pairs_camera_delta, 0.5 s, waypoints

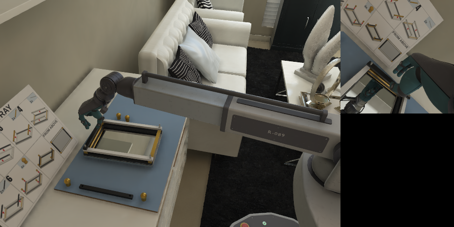R -310 47 1108, 2 75 66, -99 -6 10, 24, tips 15 28 122, 23 67 123, 6 67 123, -9 32 78, -18 32 70. Base. Camera 839, 2 -78 -63

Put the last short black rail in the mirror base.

position x=+28 y=+55 z=-67 rotation rx=-1.0 ry=+23.4 rz=+19.1 grip=+1 thumb thumb_x=+0 thumb_y=+0 thumb_z=+0 index index_x=+0 index_y=+0 index_z=+0 middle middle_x=+0 middle_y=+1 middle_z=-1 ring ring_x=+0 ring_y=+0 ring_z=-1 little little_x=+0 little_y=+0 little_z=+1 | base forward=+0 left=+0 turn_left=+0.0
